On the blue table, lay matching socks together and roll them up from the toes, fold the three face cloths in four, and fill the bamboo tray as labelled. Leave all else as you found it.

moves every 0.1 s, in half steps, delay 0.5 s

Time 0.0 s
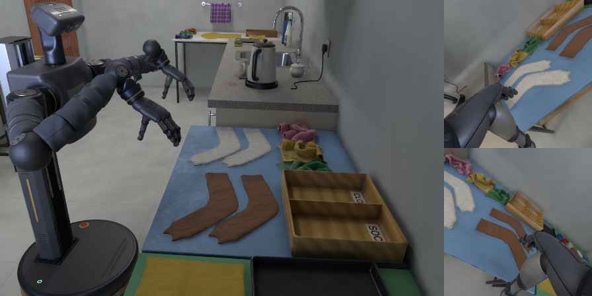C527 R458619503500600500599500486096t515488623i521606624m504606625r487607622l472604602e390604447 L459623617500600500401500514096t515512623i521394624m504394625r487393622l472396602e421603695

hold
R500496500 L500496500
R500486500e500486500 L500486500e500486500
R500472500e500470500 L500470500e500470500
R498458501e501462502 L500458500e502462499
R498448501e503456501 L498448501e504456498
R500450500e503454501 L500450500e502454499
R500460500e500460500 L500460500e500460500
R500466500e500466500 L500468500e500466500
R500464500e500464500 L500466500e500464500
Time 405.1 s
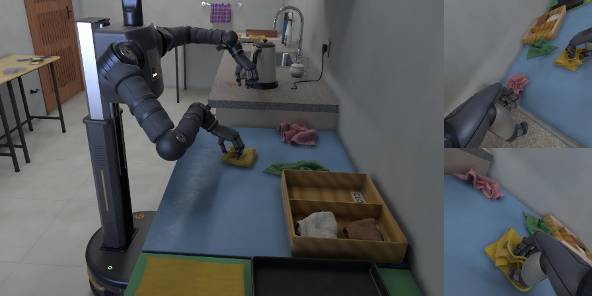C527 R517666574515599502598485487037t515521624i521573625m504573625r488576621l472574609e468622497 L533620659499600500422499562036t514479624i521428625m504428625r487427622l472425609e460576732

R500494500i500499501m500499501r500497500
R497484499500498500500i500498501m500498500r500497500
R496472497500496500500m500498500r500497500
R496462497500494500500i500498500m500498500
R499462494500486500500m500498500r500498500
R500466491498476501500e502464468
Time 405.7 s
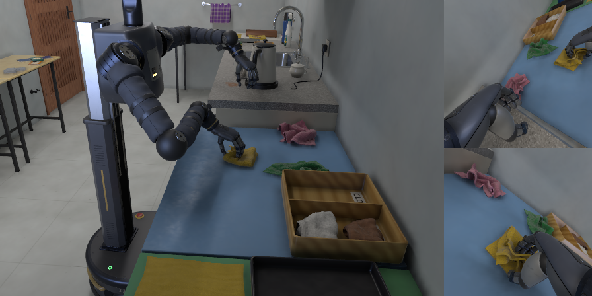C527 R517665574514599502598486487039t515521624i521575625m504575626r488576621l472575609e468622497 L533619659499600500422499562036t514479624i521428625m504428625r487427622l472425609e460576732

R502470490500472500500i500499500e498458461
R504474487500472500500
R506480481501470502500
R508482480501470502500
R509486482500476500500
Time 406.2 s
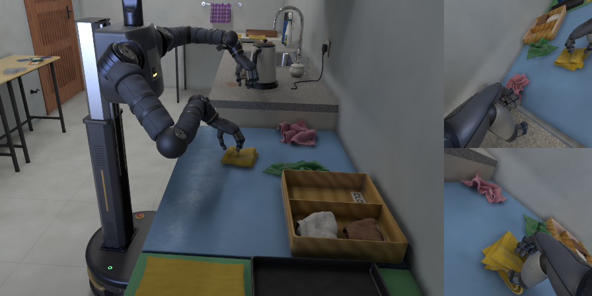C527 R516656573514599503599486498037t515521624i521573626m504573625r488573621l472575609e469617492 L533619659499600500422499562036t514479624i521428625m504428625r487427622l472425609e460576732

R508492485500484500500
R504498491502490499500
hold
R499500498500500500500
hold
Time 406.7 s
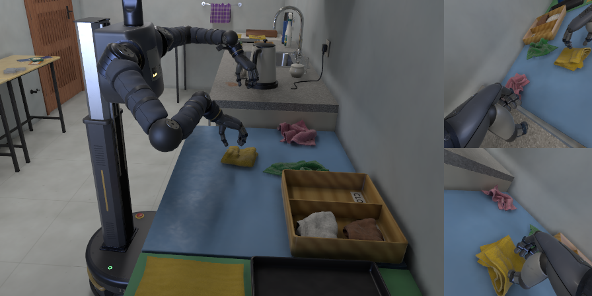C527 R518651568512599506596487526036t515521624i521572626m504572625r488573621l472575609e465606481 L533619659499600500422499562036t514479624i521428625m504428625r487427622l472425609e460576732

hold
R500500496500494500500
R500500491500488500500
R499502485500480500500
R500500482502472499500
R501500479501466497500
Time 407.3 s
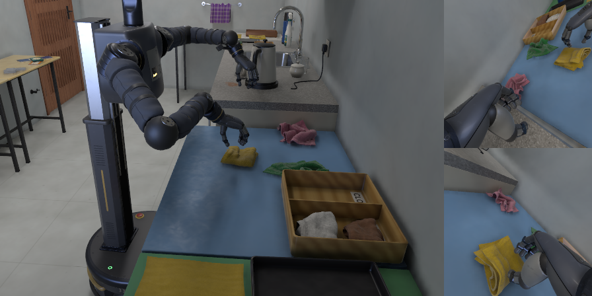C527 R519651567512599507595486528036t515521624i521572626m504572625r488573621l472575609e464605479 L533620659499600500422499562036t514479624i521428625m504428625r487427622l472425609e460576732

R501502479501466497500
R501500484502468499500e487462480
R502500486502468499500e496456484
R503502489502466499500e501462488
R504502491502466499500e506466495
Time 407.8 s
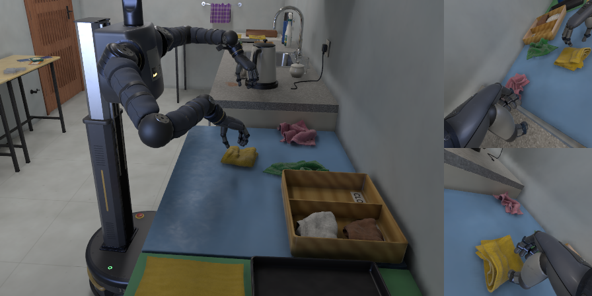C527 R519651564511599510588486545036t515521624i521572626m504572625r488573621l472575609e459599473 L533619659499600500422499562036t514479624i521428625m504428625r487427622l472425609e460576732

R505502493502468499500
R504504495502468499500
R505512497502466499500
R508520498502466499500
R506528499502468499500
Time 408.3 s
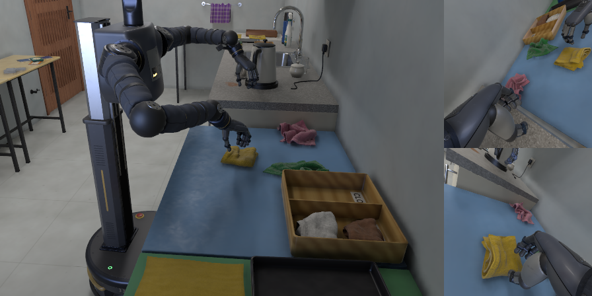C527 R519651560509599514569484570036t515521624i521572626m504572625r488573621l472575609e458588470 L533620659499600500422499562036t514479624i521428625m504428625r487427622l472425609e460576732

R504534500502468499500
R504540503502474499500
R502544504502484499500
R502542504500490500500e512522514
R502534504
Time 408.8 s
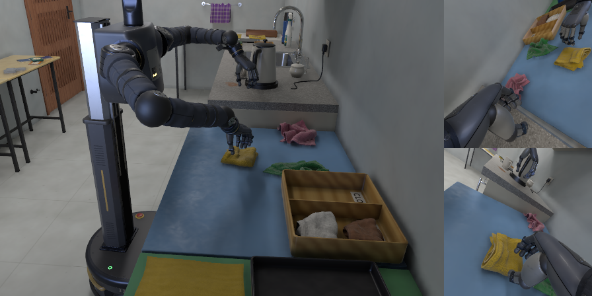C527 R521655559505598518542482589036t515521624i521572626m504572625r488573621l472575609e462585472 L533620659499600500422499562036t514479624i521428625m504428625r487427622l472425609e460576732

R501520502499498498500
hold
hold
hold
hold
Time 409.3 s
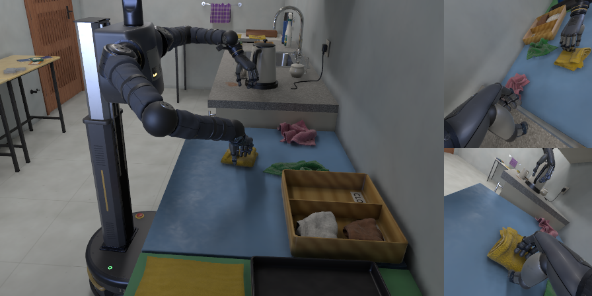C527 R522666560502598519529481594036t515521624i521572626m504572625r488573621l472575609e465593476 L533619659499600500422499562036t514479624i521428625m504428625r487427622l472425609e460575732

R500502500
R500504500i500500499
hold
hold
R500504500i499500500
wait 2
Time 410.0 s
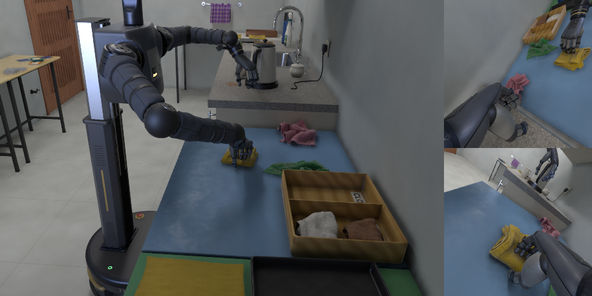C527 R522667560503598519528481594036t515521624i521572626m504572625r488573621l472575609e465594476 L533620659499600500422499562036t514479624i521428625m504428625r487427622l472425609e460575732

R499504498
hold
R500504500i500500501
hold
Rr499501500
hold
Ri501500500m499501500
R499504498501500502500
R499506498504500500500t500501500i501498500m499500500r500500501l500499500
R499506498506500499500t501503499i500497499m500499500r501493500l500494500
R499504498506500499500t501510499i499494499m501497500
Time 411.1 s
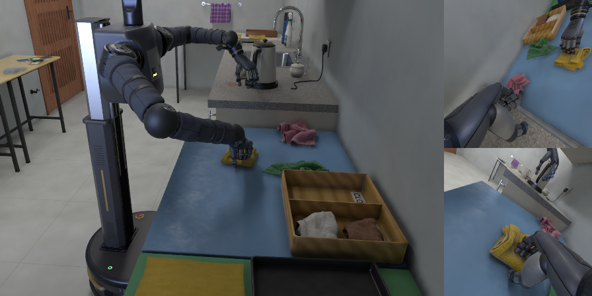C527 R522667560503598519528481594036t515521624i521572626m504572625r487573621l472575609e465594476 L533619659499600500422499562036t514479624i521428625m504428625r487427622l472425609e460575732

R499506498506500499500t501515497i499491498m501496499
R499504498506500499500t502520495i499488498m501495499r500497500l500498500
R499506498508500498500t501516495i500489497m500494499r500496500l500497500
R498506496510500497500i500491498r500496500l500496500
R498506496510500497500t500509497i500491497m500495499r500496500
R499506498508500498500t500508498i500491498m500495499r500496500l500497500
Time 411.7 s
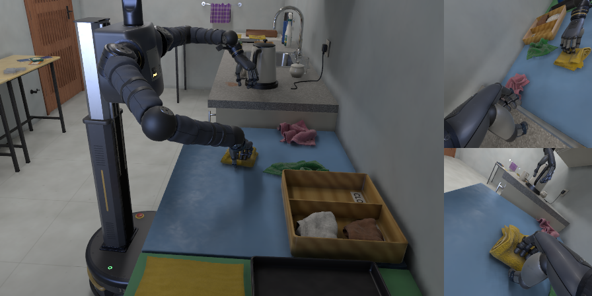C527 R522668560504597524528476593029t515526624i521569625m504571625r488568622l472569609e463597475 L533619659499600500422499562036t514479624i521428625m504428625r487427622l472425609e460575732

R499506498
R499506498502500499500t500508497i500491498l500498500
Rt500509497i500490497m500495499r500497500l501498500
R499508498
hold
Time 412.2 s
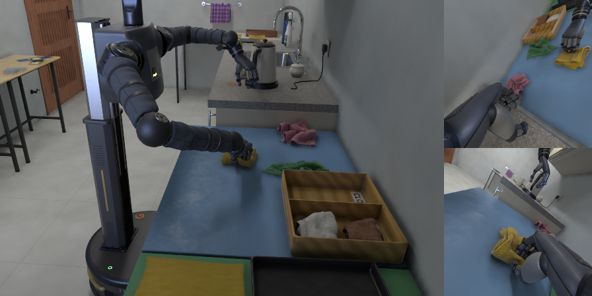C527 R522668560506594533527467590010t517539621i521563624m504566624r488564622l472565609e459602475 L533619659499600500422499562036t514479624i521428625m504428625r487427622l472425609e460575732

Rt500510496i499489497r500497499l500499500
Rl500499500
Rm500496499
Rm500495499l500499500
Ri500489497
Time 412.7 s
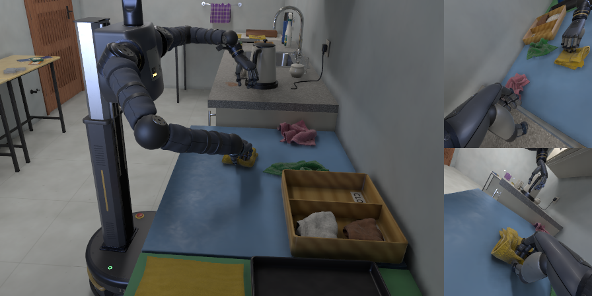C527 R522668560507594534527465590008t517540621i521562625m504563624r487560622l473561609e458602475 L533619659499600500422500562036t514479624i521428625m504428625r487427622l472425609e460575732

R500500500500500500500t500511496r500497500l500499500
R500496500l500499500
R501492502498500501500i500488497m501495499l500499500
R500480504t500512496l500499500
R502464508499498503500r500498499l500499500
R505454509499500503500t500514495i499488496m500495498r500498499l500498500
R505452509500504500500r500498500
R505452506499508498500r500498500
R505452506499508498500e504466491
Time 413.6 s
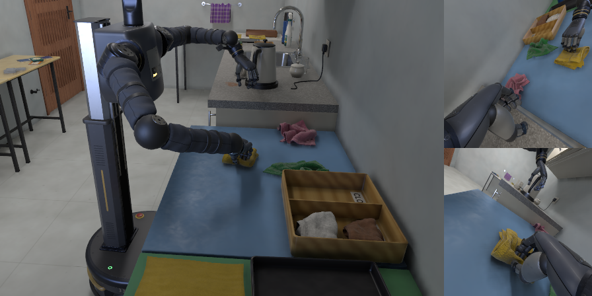C527 R522665561507594533527466590007t517539622i521561625m504561625r487558622l473560609e459601474 L533620659499600500422499562036t514479624i521428625m504428625r487427622l472425609e460575732

R507450505500508500500t500514495i499487496e504464491
R508452503500510500500e503466492
R509454500501512497500m500494499r500499500l500499500e500464491
R509454500501514497500t500515494m500494498e501464493
R512454496499518498500
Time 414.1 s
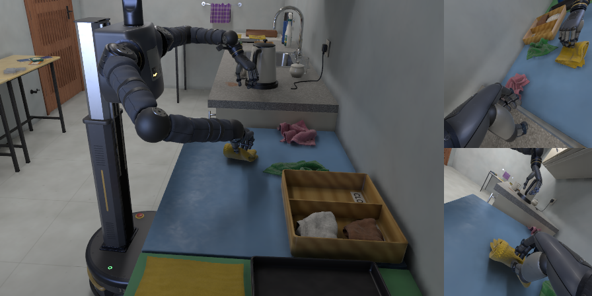C527 R523653563508594532531467589007t517539622i521561626m504561625r487556622l473558609e460593472 L533619659499600500422499562036t514479624i521428625m504428625r487427622l472425609e460575732

R515456495500520500500i500486495m500494498r500499500l500499500
R519456493500520500500
R520458490499520498500r500499500
R517462489499518498500t501516494
R513472491500514500500r500499500
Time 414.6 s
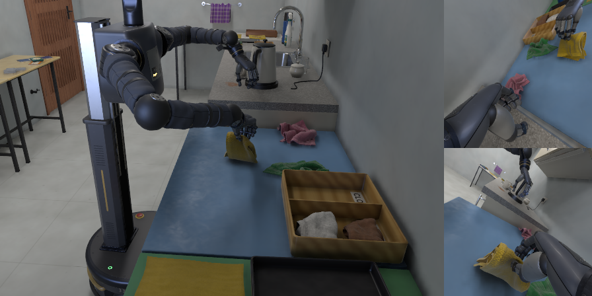C527 R526641563513594531540466585006t517539622i521560626m504560625r487555622l472557609e460583470 L533620659499600500422499562036t514479624i521428625m504428625r487427622l472425609e460575732

R508484494500508500500
R504494498m501494497l500499500
hold
hold
hold
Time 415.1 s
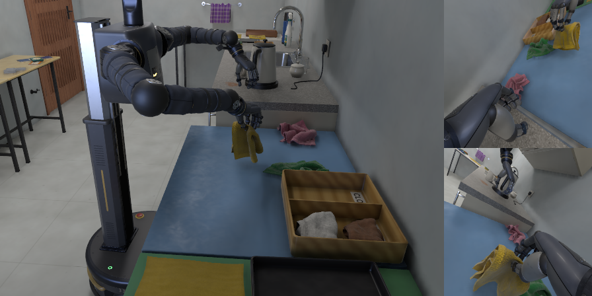C527 R531629560519594528555466576006t516539623i522560626m504560625r487554622l472556609e460575469 L533619659499600500422499562036t514479624i521428625m504428625r487427622l472425609e460575732

Ri498486495
hold
hold
hold
hold
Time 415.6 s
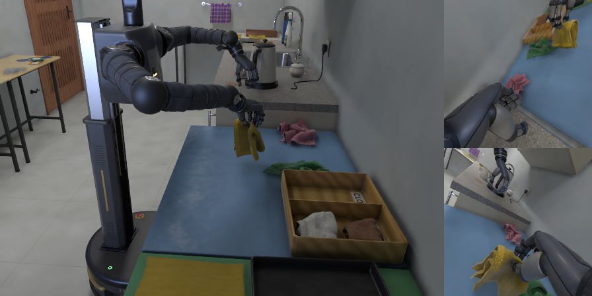C527 R532629560520594527556466576006t516539623i522560626m504560625r487554622l472555609e460574469 L533620659499600500422499562036t514479624i521428625m504428625r487427622l472425609e460575732

hold
hold
hold
R508492494500508500500
R518484486501514497500
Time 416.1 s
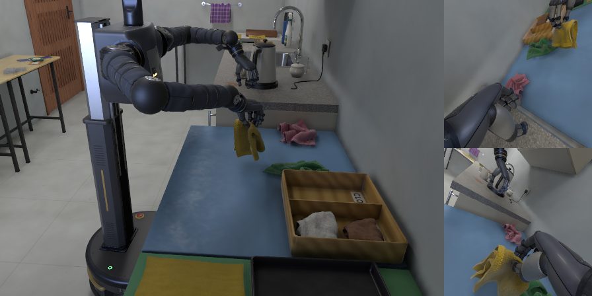C527 R532629560520594527556466576006t516539623i521560626m504560625r487554622l472555609e460574469 L533620659499600500422499562036t514479624i521428625m504428625r487427622l472425609e460575732

R529474478503522496500
R537466472503528496500
R542466467503530496500
R543468465503530496500
R542472463503530496500
R542476463503532496500e500504500
R543484460503532496500
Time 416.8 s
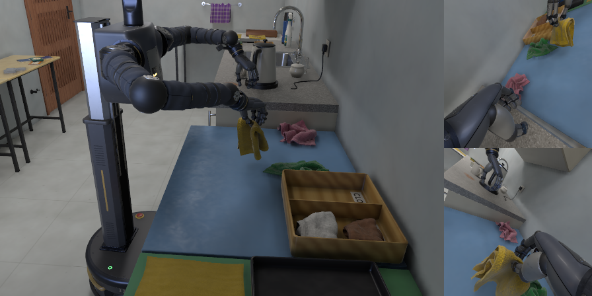C527 R537624557524594526564465568006t516539623i521560626m504560625r487554622l472555609e458573468 L533620659499600500422499562036t514479624i521428625m504428625r487427622l472425609e460575732

R546488458502530495500
R546496454502526495500
R544500450502524495500
R543500444501522493500
R543500440501522493500
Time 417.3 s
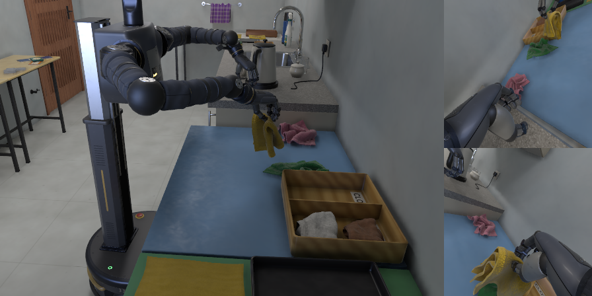C527 R550617545535592519581461543006t515539623i521559626m504560625r487554622l472555609e458575468 L533620659499600500422499562036t514479624i521428625m504428625r487427622l472425609e460575732

R545500434501522493500r500499499
R547500433500522491500
R548500435500522491500
R547500438501522493500e510506506
R550500443501522493500
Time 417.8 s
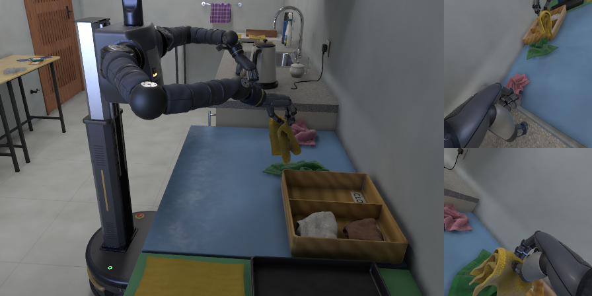C527 R562616532542590512586456526006t514539623i521559626m504560625r487554622l472555609e459579468 L533620659499600500422499562036t514479624i521428625m504428625r487427622l472425609e460575732

R552500449503522492500t504517494
R556504456502516490500
R560508460499512489500
R565518465498508487500m500493497
R568526465498506487500
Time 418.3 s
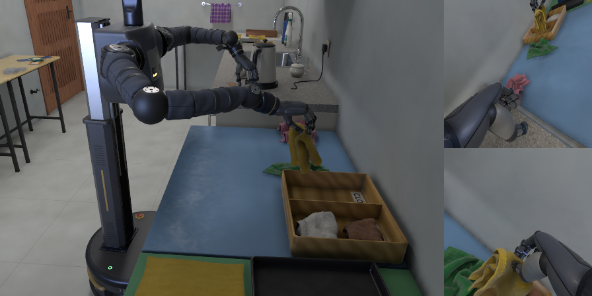C527 R575616514550587503586450507006t514539623i521559626m504560625r487554621l472555609e461582470 L533619659499600500422499562036t514479624i521428625m504428625r487427622l472425609e460575732

R565534469498506487500
R563538474500506487500
R556546483500506491500r500499500
R549550491499504494500
R537544497
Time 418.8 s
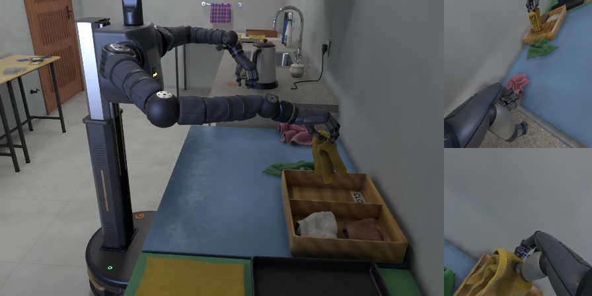C527 R594620502558581497581442496006t513539623i521559626m504561625r487554621l472555609e470588478 L533620659499600500422499562036t514479624i521428625m504428625r487427622l472425609e460575732

R522538500
R511520499
hold
hold
hold
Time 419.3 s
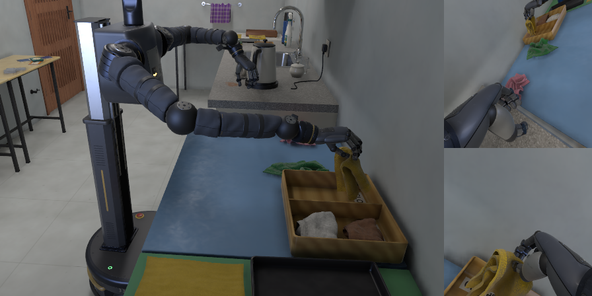C527 R608631498563577495577436493006t513540623i521559626m504561626r487553622l472555609e481599491 L533620659499600500422499562036t514479624i521428625m504428625r487427622l472425609e460575732

hold
hold
hold
R500498500
hold
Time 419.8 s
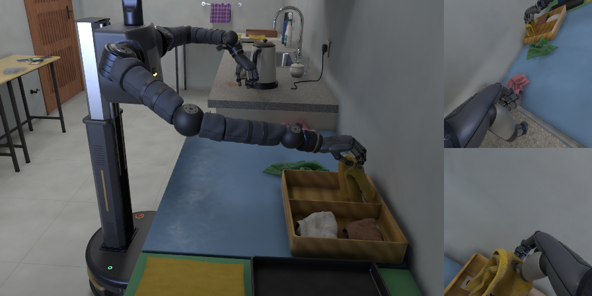C527 R610634497564577495577436494006t513540623i521559626m504561626r487553622l472555609e482601494 L533619659499600500422499562036t514479624i521428625m504428625r487427622l472425609e460575732

hold
hold
hold
hold
R496506500
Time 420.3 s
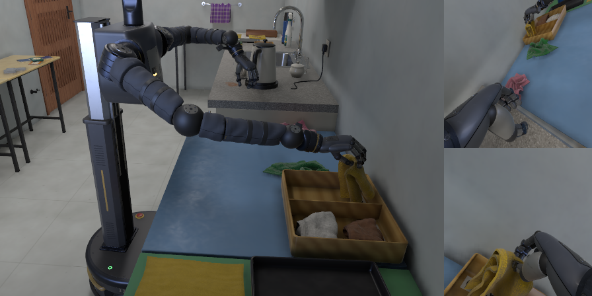C527 R610634497564577494577436494006t513540623i521559626m504561626r487553622l472555609e482601494 L533620659499600500422499562036t514479624i521428625m504428625r487427622l472425609e460575732

R492514502
R485518501
R479518502502498499500
R473514500
R468508503e471512474
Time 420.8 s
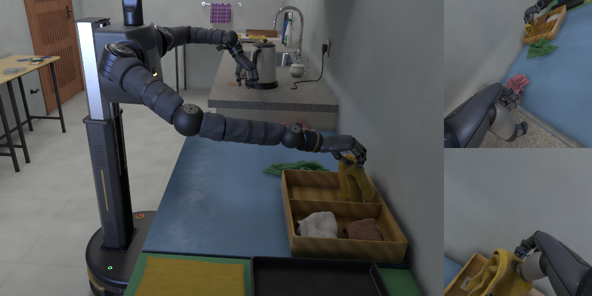C527 R609635498564577494577436494006t513540623i521559626m504561626r487553622l472555609e482601494 L533620659499600500422499562036t514479624i521428625m504428625r487427622l472425609e460575732

R465508502e468510473
R467510501
R470514502499500503500
R472516503499500507500
R475518504502500508500
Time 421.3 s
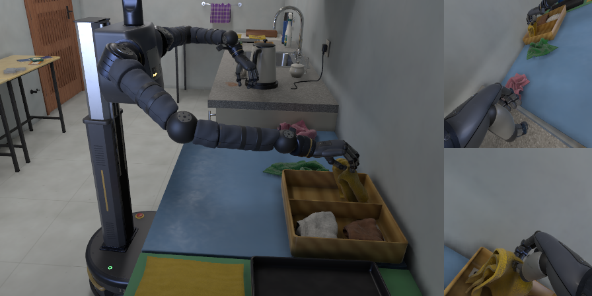C527 R603639498564577495576436494006t513540623i521559626m504561626r487553622l472555609e476606490 L533620659499600500422499562036t514479624i521428625m504428625r487427622l472425609e460575732

R476518501501500506500
R480518501500500504500
R487514500500500504500
R494508501
R498502501
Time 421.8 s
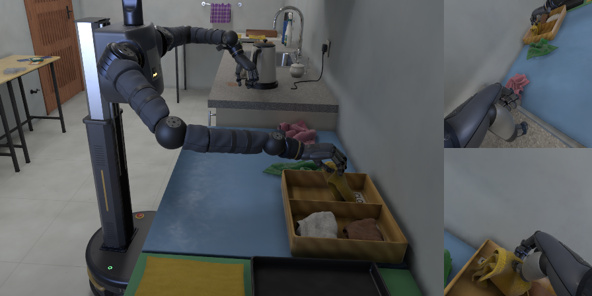C527 R595643499561579495579439494006t513539623i521559626m504561626r487553622l472555609e469607485 L533620659499600500422499562036t514479624i521428625m504428625r487427622l472425609e460575732

hold
hold
R503490501501504497500
R510480502499510494500
R516472505497514490500
R522466504498518487500
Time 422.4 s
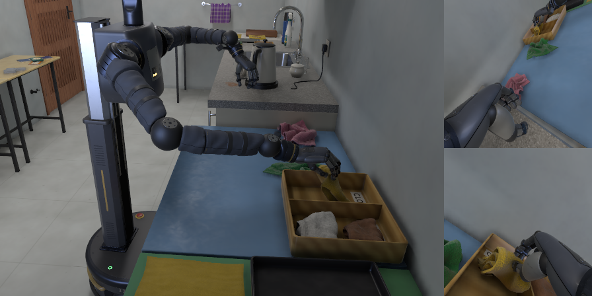C527 R592646499559581495581441494006t513539623i521559626m504561625r487553622l472555609e467607484 L533620659499600500422499562036t514479624i521428625m504428625r487427622l472425609e460575732

R527468504498522487500
R530476505497522490500
R534480505498522492500e535508543
R539482505498524492500m500492497e543502550
R541486506496524493500
R542488508496524493500
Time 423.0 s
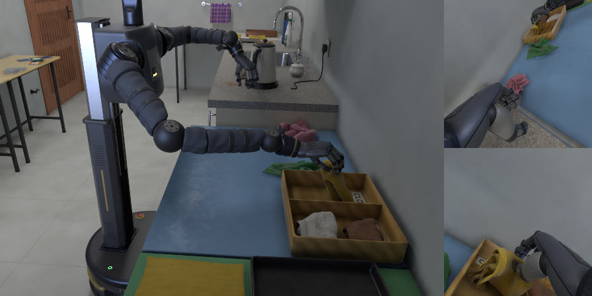C527 R596639499564576487575435485006t513539623i521559626m504561626r487553622l472555609e470612490 L533620659499600500422499562036t514479624i521428625m504428625r487427622l472425609e460575732

R537492506497520495500i499486495l500499500
R527496504498514496500
R513498503
R503498501t505517493
R499500498
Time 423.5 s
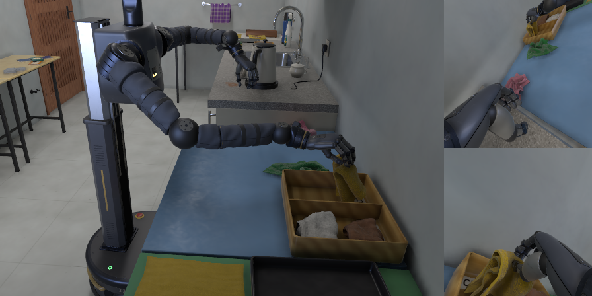C527 R608634500564571470564429470005t512539623i521559626m504561626r487553622l472555609e482612504 L533619659499600500422499562036t514479624i521428625m504428625r487427622l472425609e460575732

hold
hold
hold
hold
R500500500500502500500
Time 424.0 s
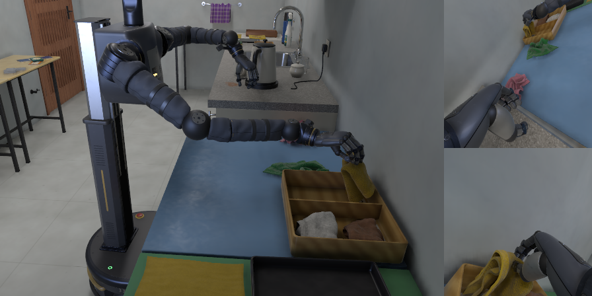C527 R611634500563569466561428467005t512539623i520559626m504561626r487553622l472554609e486611511 L533619659499600500422499562036t514479624i521428625m504428625r487427622l472425609e460575732

hold
hold
hold
hold
hold
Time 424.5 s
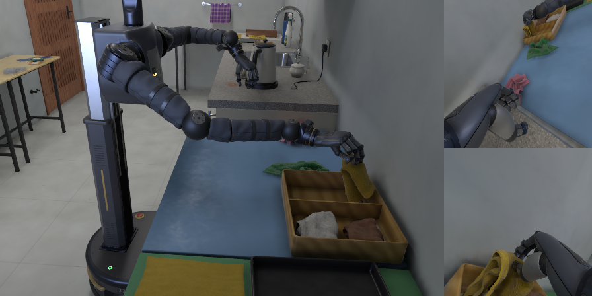C527 R611634501563569466561428467005t512539623i520559626m504561626r487553622l472554609e487611511 L533620659499600500422499562036t514479624i521428625m504428625r487427622l472425609e460576732

hold
hold
hold
R500502504
R502506508
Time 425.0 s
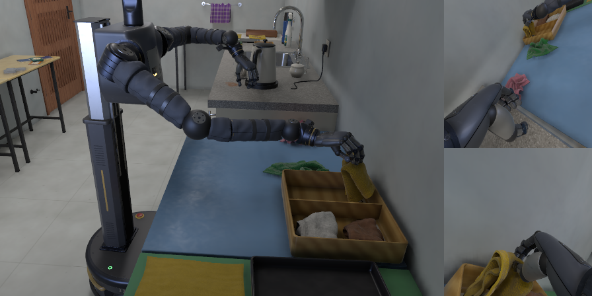C527 R611634501563569465561428466005t512539623i520559626m504561626r487553622l472554609e487611511 L533620659499600500422499562036t514479624i521428625m504428625r487427622l472425609e460575732

R504512512
R504514512
R502516508
R498516501
R495516494
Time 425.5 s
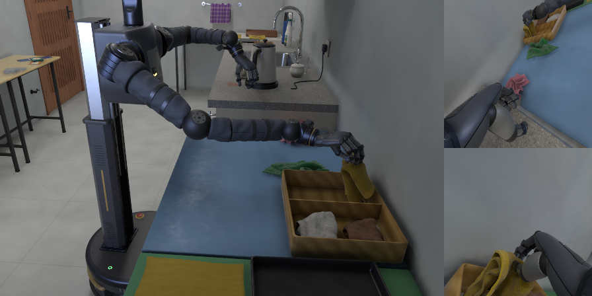C527 R612634501563569465561428466005t512539623i520559626m504561626r487553622l472554609e487611512 L533619659499600500422499562036t514479624i521428625m504428625r487427622l472425609e460575732

R490516489
R488512486500498500500
R490506485500494500500
R489502483501494502500
R486504482501494502500
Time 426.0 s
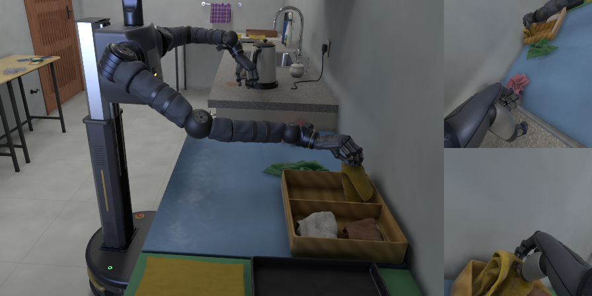C527 R612638503563569465561428466005t512539623i520559626m504561626r487553622l472554609e487612514 L533620659499600500422499562036t514479624i521428625m504428625r487427622l472425609e460575732

R486504482501492502500
R486504482501492502500
R486504485501492502500
R484506486500490500500
R484504486500490500500
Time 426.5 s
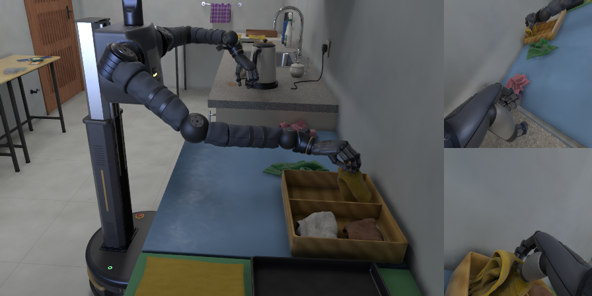C527 R609641499564570468563429469005t512539623i520559626m504560626r487553622l472554609e483614508 L533620659499600500422499562036t514479624i521428625m504428625r487427622l472425609e460575732

R484504486501490502500
R487504491501492502500
R490504494501494502500
hold
R498500501
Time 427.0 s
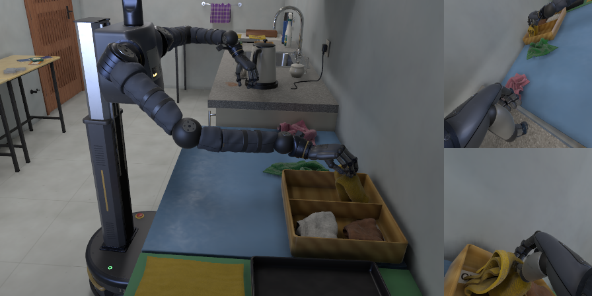C527 R605642494565571474566430474005t512539623i520559626m504560626r487553622l472554609e478615501 L533620659499600500422499562036t514479624i521428625m504428625r487427622l472425609e460576732

hold
hold
hold
hold
R495500498501496502500
